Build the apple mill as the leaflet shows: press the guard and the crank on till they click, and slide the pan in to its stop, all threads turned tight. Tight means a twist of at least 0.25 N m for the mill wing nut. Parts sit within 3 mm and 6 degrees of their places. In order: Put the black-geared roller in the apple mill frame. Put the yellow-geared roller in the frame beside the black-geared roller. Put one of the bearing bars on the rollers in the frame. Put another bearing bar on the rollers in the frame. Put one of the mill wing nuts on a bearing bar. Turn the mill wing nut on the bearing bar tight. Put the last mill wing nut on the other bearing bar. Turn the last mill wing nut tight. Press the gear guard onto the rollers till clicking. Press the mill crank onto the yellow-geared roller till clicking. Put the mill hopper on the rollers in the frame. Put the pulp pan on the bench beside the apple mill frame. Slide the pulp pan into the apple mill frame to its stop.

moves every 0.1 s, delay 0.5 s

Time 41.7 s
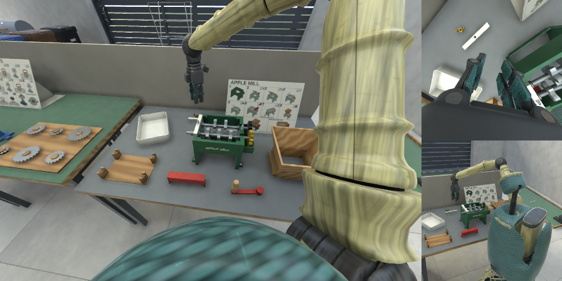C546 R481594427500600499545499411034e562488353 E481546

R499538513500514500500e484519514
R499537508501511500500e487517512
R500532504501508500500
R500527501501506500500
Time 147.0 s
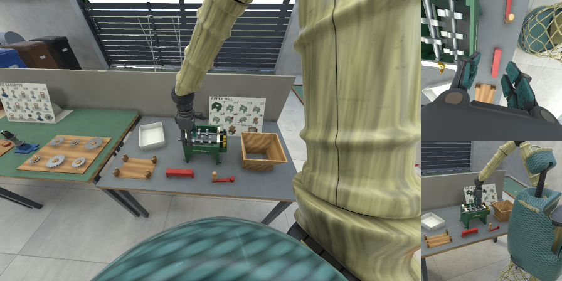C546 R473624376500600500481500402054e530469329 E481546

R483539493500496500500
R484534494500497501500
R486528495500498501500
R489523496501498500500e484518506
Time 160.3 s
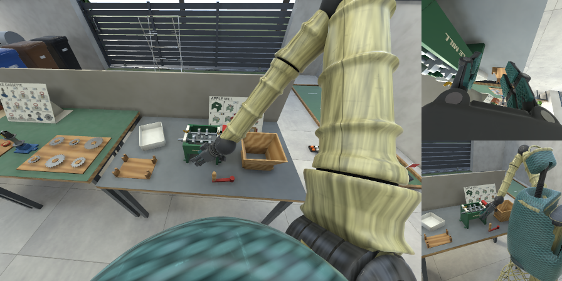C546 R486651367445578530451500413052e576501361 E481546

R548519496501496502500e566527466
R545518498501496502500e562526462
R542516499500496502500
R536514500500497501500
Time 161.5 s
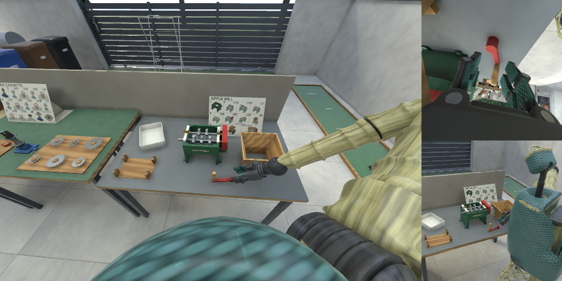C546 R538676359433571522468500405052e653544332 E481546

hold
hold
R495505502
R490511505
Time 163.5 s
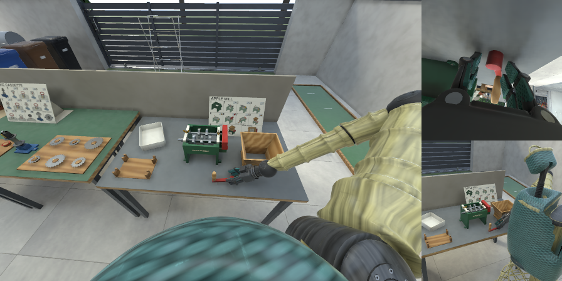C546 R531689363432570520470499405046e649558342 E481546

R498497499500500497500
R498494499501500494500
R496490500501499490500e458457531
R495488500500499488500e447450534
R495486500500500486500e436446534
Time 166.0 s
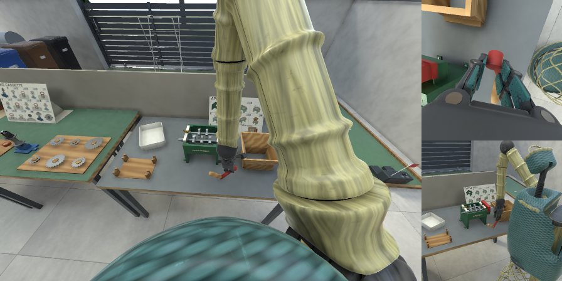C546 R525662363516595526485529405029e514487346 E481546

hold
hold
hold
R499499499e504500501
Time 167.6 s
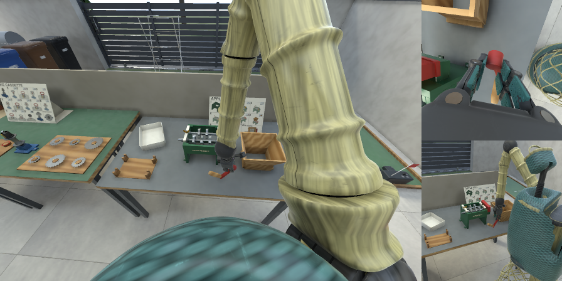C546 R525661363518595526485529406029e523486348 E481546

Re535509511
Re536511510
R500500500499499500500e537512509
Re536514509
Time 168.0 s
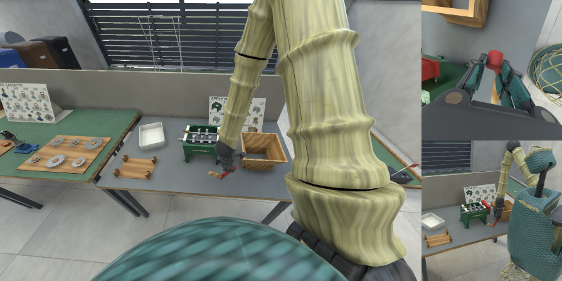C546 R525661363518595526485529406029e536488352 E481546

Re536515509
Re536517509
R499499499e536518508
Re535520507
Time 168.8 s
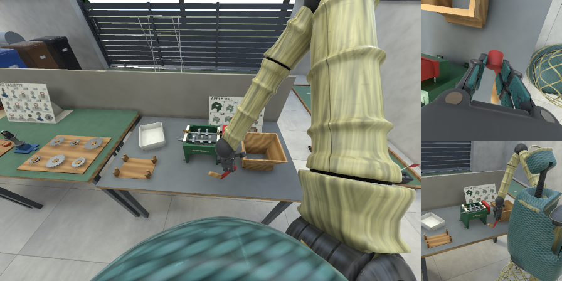C546 R525661363518595526486528405029e566498361 E481546

R493499498e511516505
R484498495500501499500e485506507
R472497492501501497500e462500510
R463497489501501496500e447499511
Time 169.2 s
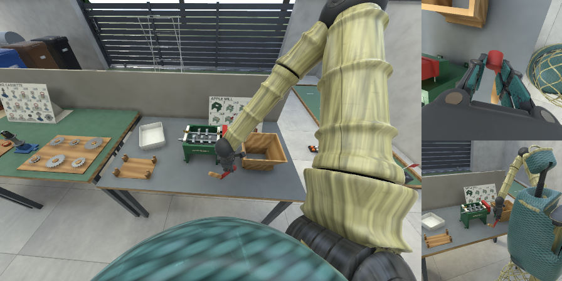C546 R525661363518595526486528405029e580507364 E481546

R457497488500501495500e438499510
R452496488500501494500e434500508
R449496489500501494500
R448496490500501494500
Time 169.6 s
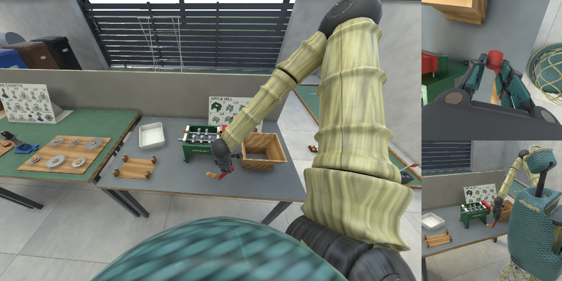C546 R520661362519595526485529405029e584513367 E481546

R448496494500501494500
R448495497500502494500
R448495502500502494500
R449495508500501493500
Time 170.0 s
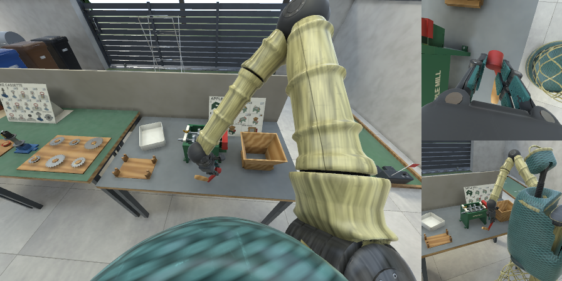C546 R501659356528592526486531406029e558512371 E481546

R450495515500501493500
R452496521501502493500
R456495527501502493500
R459495532501501493500
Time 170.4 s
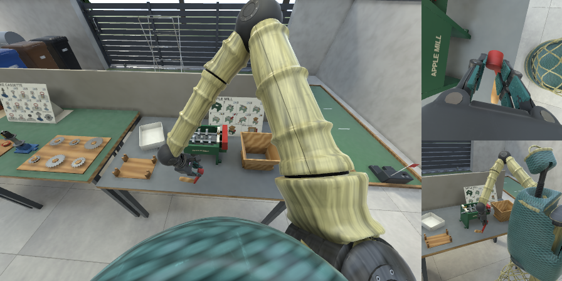C546 R478657354538589525487532406029e530514370 E481546

R463495538500501493500
R467496541500501493500
R471496544501501493500
R475496546501501494500
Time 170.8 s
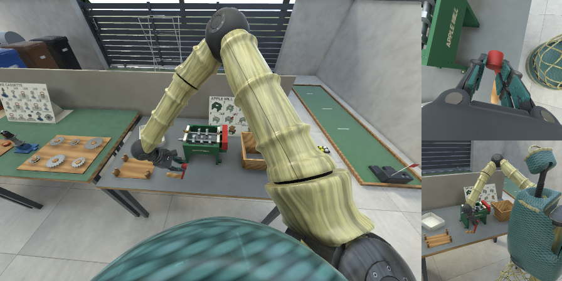C546 R457655361549584524488534407029e511519367 E481546

R479496547501500494500
R482496548501500494500
R484497546501500495500
R486498541501500496500
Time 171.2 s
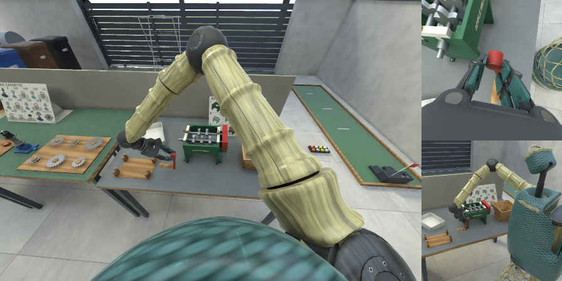C546 R441653378559578522490534406029e498527366 E481546

R489503534501500496500
R491509527501500496500
R497514516501500497500
R502517506501500498500
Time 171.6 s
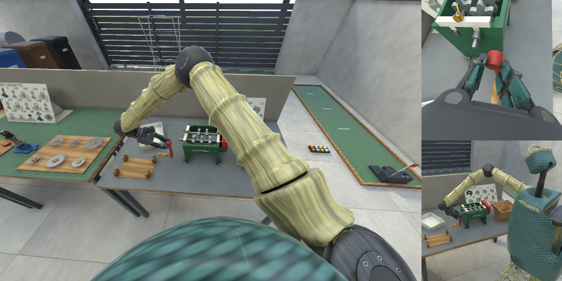C546 R431651398566572520491535407029e489538365 E481546

R509512501
R514504499
R514500499
R511499499
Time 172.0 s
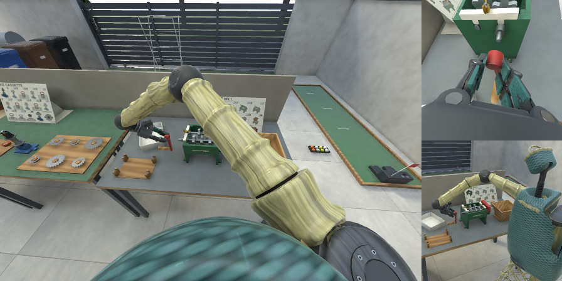C546 R426654412571568519492535407029e482549364 E481546

R506499499
hold
hold
hold
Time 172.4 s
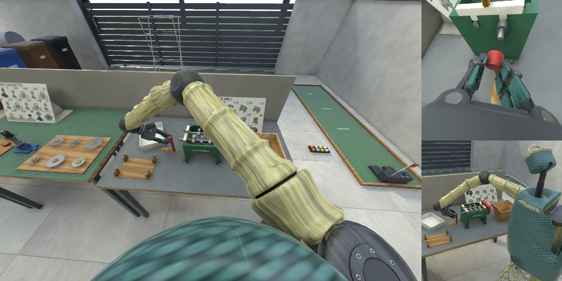C546 R430658412571567520492536407029e482553365 E481546

hold
R501500500
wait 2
R500499500
R500499500500500499500
hold
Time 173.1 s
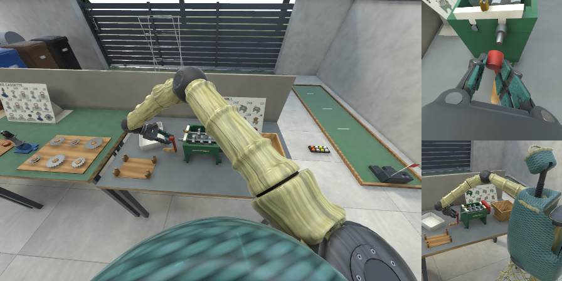C546 R433658412571567520492536407029e484551366 E481546

R504500499
R514500498
R520501498501501500500
R515500498
R508500499
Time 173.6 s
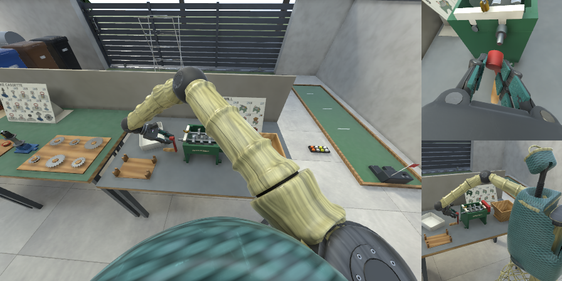C546 R433658412572567520493536407029e484551366 E481546

R505499499
R506499499
R508500500
R507500500
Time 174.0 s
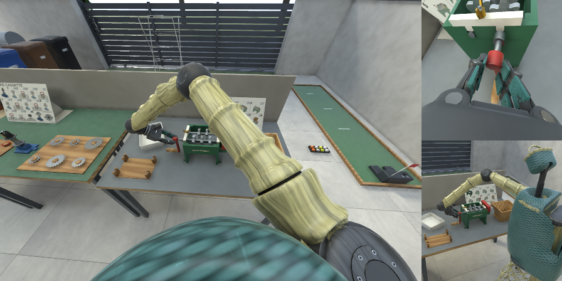C546 R439659411572566520492537407029e487549367 E481546

R504500499
hold
R500500500
hold
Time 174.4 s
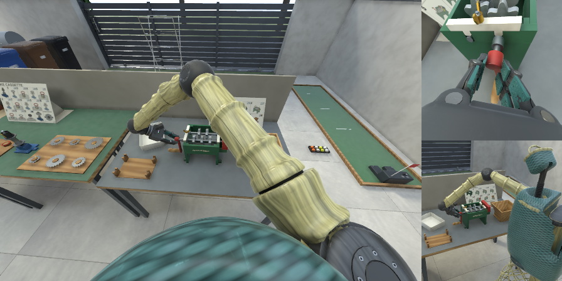C546 R442659411572566520492537407029e490547368 E481546

R502500500
R506500500
R510500499
R512500499
R511500499
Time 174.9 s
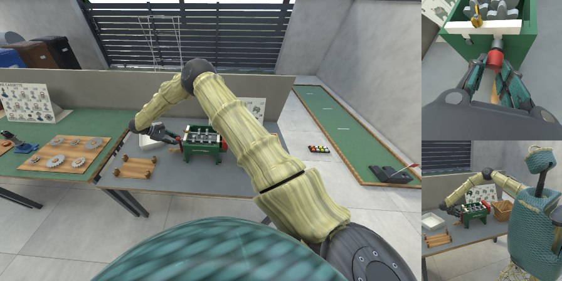C546 R443659411572566520492537407029e491546369 E481546

hold
R510501500
R511501500
hold
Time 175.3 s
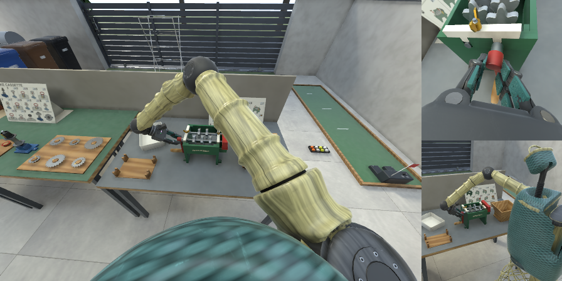C546 R445658411572567520492537407029e493545369 E481546

R509501500
R504501500
R499500501
R495500501
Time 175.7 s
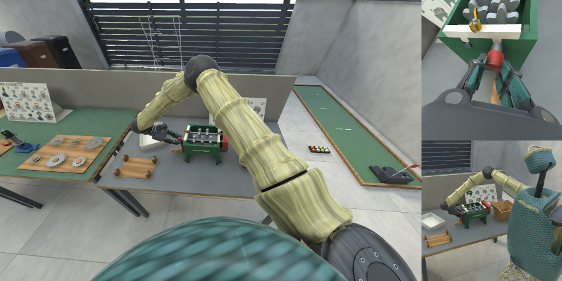C546 R446658411572567520492537407029e494544370 E481546

R492500500
hold
R495500500
R494500500
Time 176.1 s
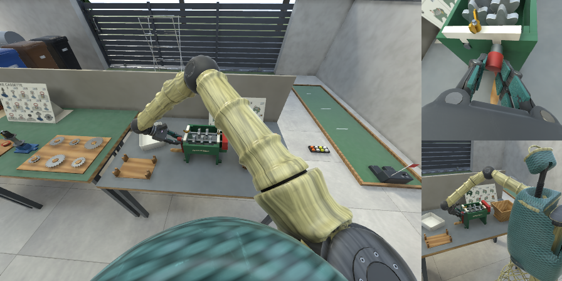C546 R446658411572566520492536407029e494545370 E481546

hold
R495500500
R497500499
R499500499500500500521
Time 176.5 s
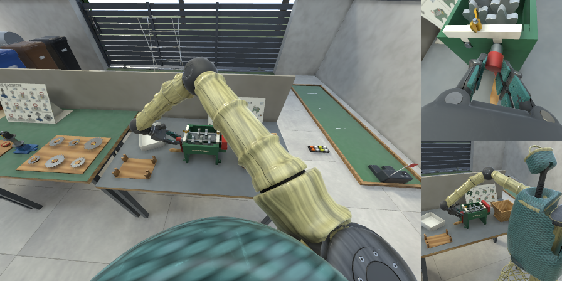C546 R445659411572566520492537407029e492546369 E481546

R500500499
hold
R500500500
R498498500
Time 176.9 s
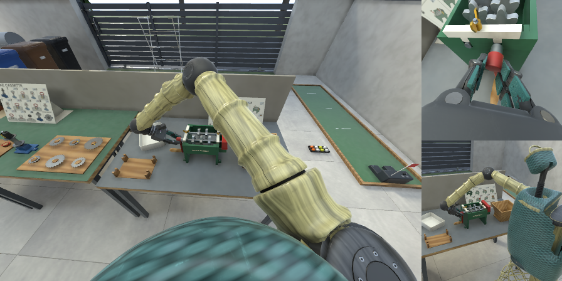C546 R445659411572566520492537407029e492546369 E481546

R492492498
R486483496500501501500
R483472495500502501500
R486461496501503502500
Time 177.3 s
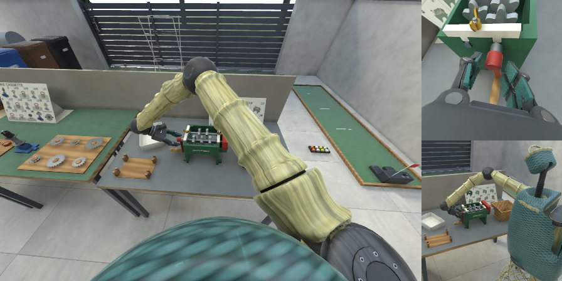C546 R445659411573566520492537407050e493546369 E481546

R493453497501505503500
R505451498501508504486
R522458498502512506500
R536470497503515507500e543466505
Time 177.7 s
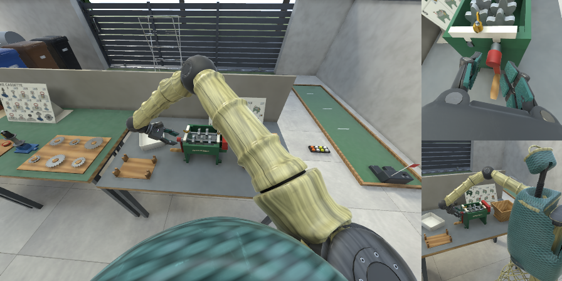C546 R441653410572567519491536407050e491544368 E481546

R547485496503516508500e551470507
R553497495504517508500
R555502495504517508500
R555502495504517508500
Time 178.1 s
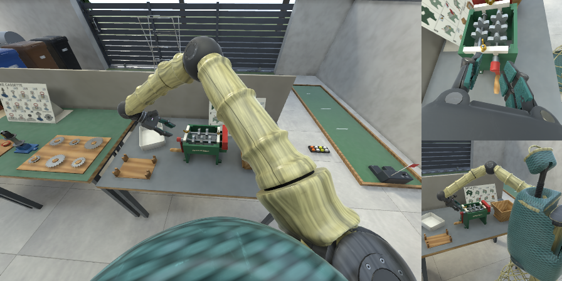C546 R440634408570570514481537409039e495532367 E481546

R555503494505517507500
R555503495506516507500
R553502495506516507500
R554502495506517506500
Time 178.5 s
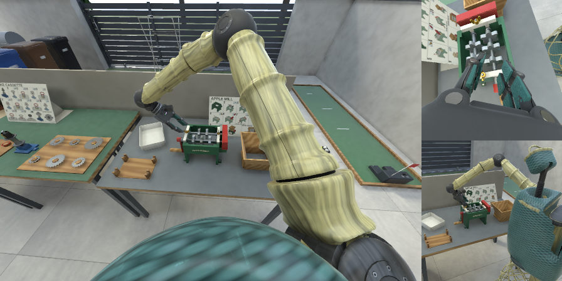C546 R461628407563578503455539419036e516519369 E481546

R553502495506516505500
R554502495507516505500
R553501495508516505500
R554501495508516504500
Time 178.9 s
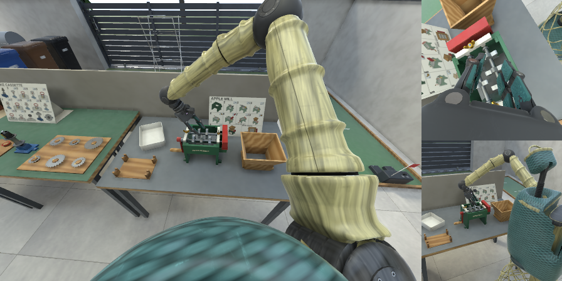C546 R485629405553585496433538436036e542512371 E481546

R553502495508516503500
R551503495508516503500
R546506496508514503500
R539512496507513502500
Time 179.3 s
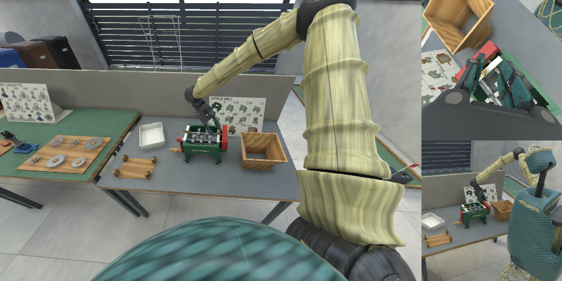C546 R508631403544590493417537459036e567507367 E481546

R528520497506511501500
R518525499505508500500
R509524499503506500500
R504519499502504500500
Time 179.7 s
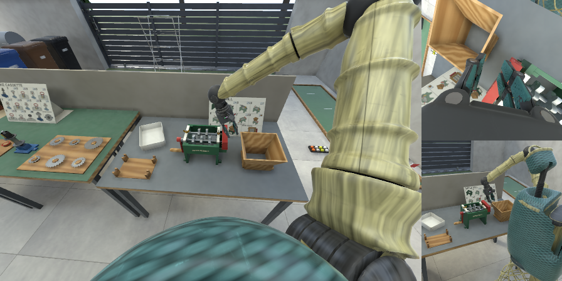C546 R531632401536593495408535485036e590504359 E481546

R502514499502502500500
R501509500501501500500
R499504500
hold
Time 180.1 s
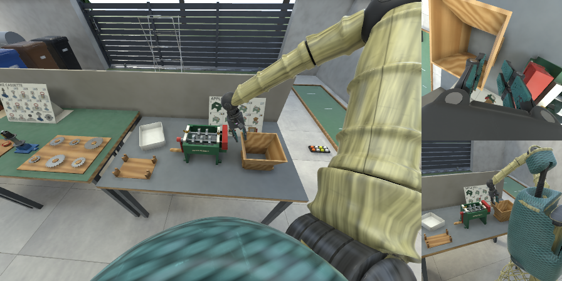C546 R543641400534594497406534502036e600506356 E481546

hold
hold
hold
hold
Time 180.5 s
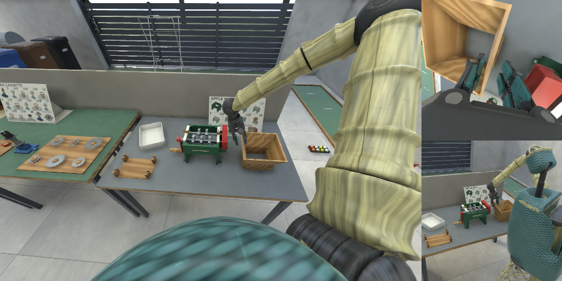C546 R544647401534594498406534506036e599509359 E481546

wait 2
R502506500
R506514500501500500500
R508519500
R509521500501500500500
R508521500
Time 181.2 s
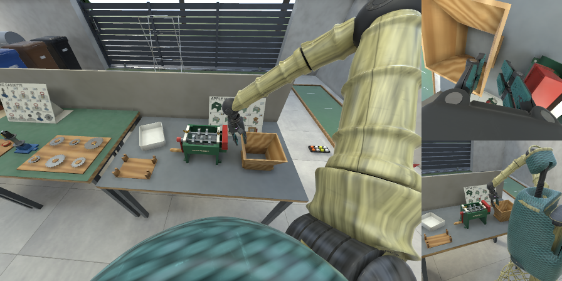C546 R543647401533594498406534506036e599509359 E481546

R507519500
R506517499
R505513499
R502507499
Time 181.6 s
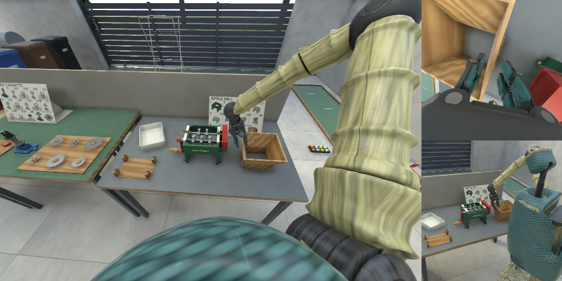C546 R546653401533594498406533506036e599511360 E481546

hold
hold
R499499500501500500464
R500500500
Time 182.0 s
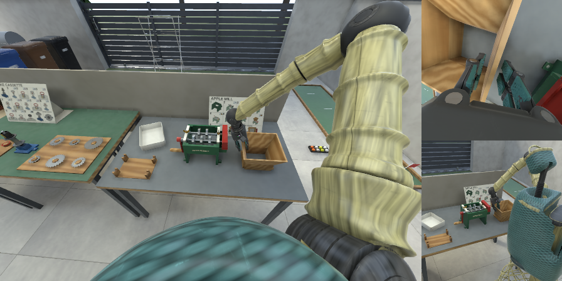C546 R549661401534594499406534506036e599516363 E481546

R500500500500500500500
hold
hold
hold
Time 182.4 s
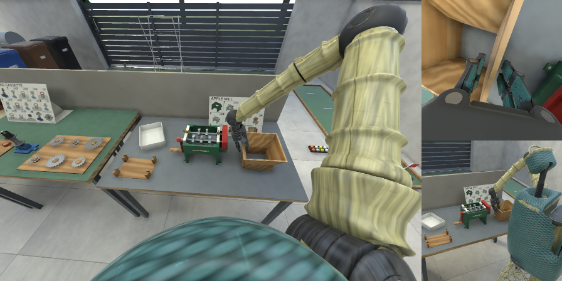C546 R550663401534594499406534506036e599517364 E481546

R500498499
R500491499
R499483500
R499474500e509489489
R499469500
R499470499
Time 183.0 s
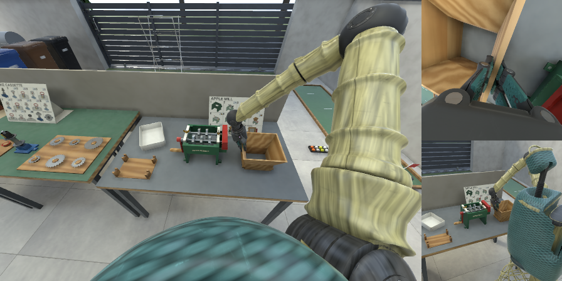C546 R550663401533594499406533506007e599517364 E481546

R498477500
R499488500
hold
R500498499
